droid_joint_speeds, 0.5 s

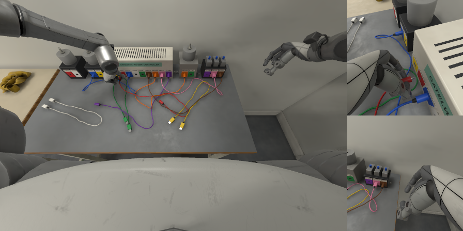R joints 106 107 -115 116 -95 35 -124, 531 -393 1047, 9 33 -94, 96 -27 0, 13, tips 16 30 122, 18 71 123, 7 47 80, -11 44 71. L joints 95 59 -121 92 -107 54 -13, 661 326 860, 42 -29 -86, 4 -94 34, 1, tips 18 -39 122, 20 -64 123, 7 -49 67, -11 -47 60. Torso joints 712. Base. Head 0 62. Camera 120 -2 1392, 47 0 -88, 0 -100 0

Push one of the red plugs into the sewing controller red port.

[0.00, 0.00, 0.00, 0.00, 0.00, 0.00, 0.00, 0.88, 0.000, 0.000, 0.000, 0.000, 0.000, 0.000, 0.000, 0.000, 0.000, 0.000, 0.000, 0.000, -0.01, -0.02, 0.00, -0.02, 0.00, 0.00, 0.00, 1.00, -0.002, 0.016, 0.007, -0.003, -0.014, 0.008, 0.000, 0.000, 0.000, 0.000, 0.000, 0.000, 0.000, 0.000, 0.000, 0.000, 0.00, 0.00]
